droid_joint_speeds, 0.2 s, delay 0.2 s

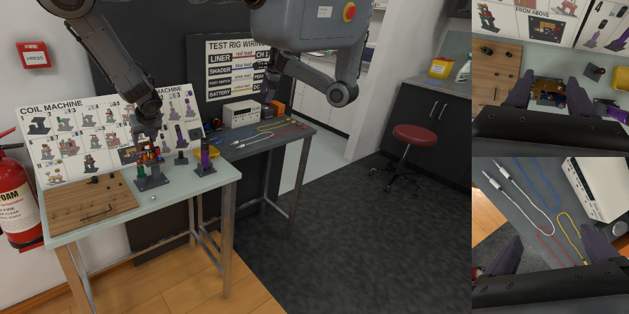R joints -10 5 -11 120 31 -99 95, 391 -218 1098, 19 8 -98, 91 -40 14, 94. L joints -7 90 -58 123 7 -32 -95, 297 416 1057, 50 0 -86, -2 -100 0, 54. Torso joints 711. Base. Camera -601 650 1523, 70 -50 -51, -56 -83 5

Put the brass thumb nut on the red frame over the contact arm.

[0.00, 0.00, 0.00, 0.00, 0.00, 0.00, 0.00, 0.00, -0.02, 0.36, -0.04, 0.20, 0.00, 0.08, 0.44, 0.66, 0.000, 0.000, 0.000, 0.00]
